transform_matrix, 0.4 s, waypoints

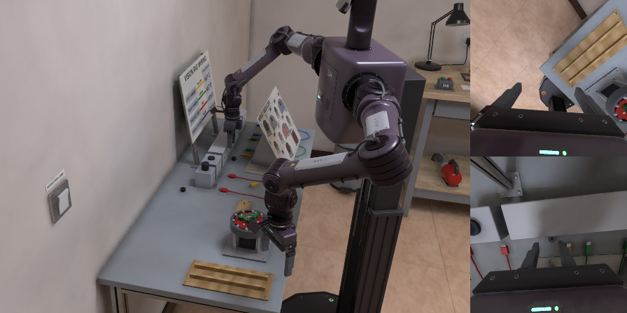R 347 -580 91, 0 1 -100, -35 -94 -1, 38. L 328 320 171, -1 0 -100, 36 -93 0, 109. Base. Camera 608 1370 1069, -13 -87 -47, -99 13 3
right matrix: 0.935 -0.355 0.001 0.347 -0.355 -0.935 0.005 -0.580 -0.001 -0.005 -1.000 0.091; gripper: 0.038
left matrix: 0.934 0.358 -0.007 0.328 0.358 -0.934 -0.005 0.320 -0.008 0.002 -1.000 0.171; gripper: 0.109
base: 0.000 0.000 0.000

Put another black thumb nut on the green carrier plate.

right matrix: 0.941 -0.339 0.000 0.332 -0.339 -0.941 0.003 -0.584 -0.001 -0.003 -1.000 0.042
left matrix: 0.934 0.358 -0.007 0.328 0.358 -0.934 -0.006 0.320 -0.009 0.003 -1.000 0.171
